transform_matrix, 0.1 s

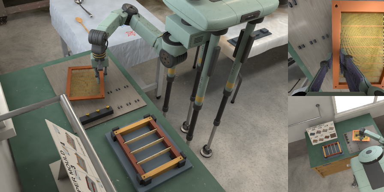R 587 -112 66, 0 1 -100, 93 -38 0, 20. Base. Camera 963 899 990, -38 -60 -70, -86 50 4
matrix: 0.376 0.927 -0.001 0.587 0.927 -0.376 0.006 -0.112 0.005 -0.003 -1.000 0.066; gripper: 0.020
base: 0.000 0.000 0.000

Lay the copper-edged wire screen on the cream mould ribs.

matrix: 0.364 0.931 -0.003 0.586 0.931 -0.364 0.002 -0.099 0.001 -0.003 -1.000 0.102; gripper: 0.000
